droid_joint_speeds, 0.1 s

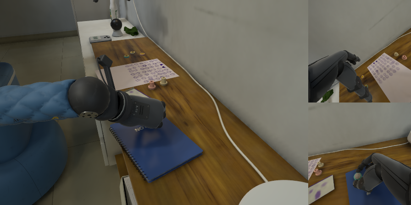R joints 18 32 18 91 67 -57 16, 594 -418 43, 18 67 -72, 92 -38 -13, 12, tips 17 26 124, 25 65 125, 6 44 68, -13 41 60. L joints 84 10 -58 114 28 -116 68, 597 9 277, 0 0 -100, -100 0 0, 96, tips 17 13 122, 29 -106 123, 6 -107 125, -18 -107 121. Torso joints 57. Camera 467 -859 380, 26 80 -55, 95 -32 -2

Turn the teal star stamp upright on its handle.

[0.05, -0.02, 0.00, -0.17, 0.16, 0.01, -0.18, 1.00, 0.000, 0.000, 0.000, 0.000, 0.000, 0.000, 0.000, 0.000, 0.000, 0.000, 0.000, 0.000, 0.00, 0.00, 0.00, 0.00, 0.00, 0.00, 0.00, 0.00, 0.000, 0.000, 0.000, 0.000, 0.000, 0.000, 0.000, 0.000, 0.000, 0.000, 0.000, 0.000, 0.000]
